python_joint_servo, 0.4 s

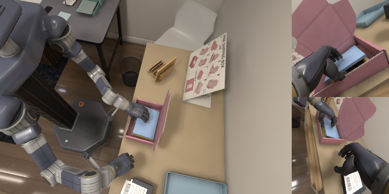R joints 49 49 -34 93 61 -102 -35, 498 -278 915, 0 0 -100, 68 73 0, 42, tips 15 19 124, 21 75 125, 4 76 125, -13 75 122, -28 78 110. L joints -3 25 -40 96 -18 -69 39, 545 -25 840, 36 -5 -93, -92 13 -36, 49, tips 15 -10 123, 21 -75 125, 5 -75 125, -12 -76 121, -28 -77 110. Torso joints 506. Base. Camera 563 -302 1753, -2 42 -91, 98 19 7
right.servo_j([0.852, 0.847, -0.600, 1.623, 1.069, -1.786, -0.617])
right.gripper.move(0.042)
right.move_thumb(0.015, 0.019, 0.124)
right.move_index(0.021, 0.075, 0.125)
right.move_middle(0.004, 0.076, 0.125)
right.move_ring(-0.013, 0.075, 0.122)
right.move_little(-0.028, 0.078, 0.110)
left.servo_j([-0.058, 0.441, -0.698, 1.682, -0.322, -1.198, 0.679])
left.gripper.move(0.049)
left.move_thumb(0.015, -0.010, 0.123)
left.move_index(0.021, -0.075, 0.125)
left.move_middle(0.005, -0.075, 0.125)
left.move_ring(-0.012, -0.076, 0.121)
left.move_little(-0.028, -0.077, 0.110)
torso.move(0.506)
base.move(0.000, 0.000, 0.000)

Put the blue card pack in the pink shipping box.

right.servo_j([0.853, 0.846, -0.600, 1.624, 1.068, -1.786, -0.617])
right.move_thumb(0.015, 0.018, 0.125)
right.move_middle(0.004, 0.075, 0.125)
right.move_little(-0.027, 0.078, 0.110)
left.servo_j([-0.096, 0.611, -0.647, 1.546, -0.046, -1.431, 0.617])
left.gripper.move(0.045)
left.move_thumb(0.015, -0.015, 0.124)
left.move_middle(0.004, -0.075, 0.125)
left.move_little(-0.028, -0.078, 0.110)
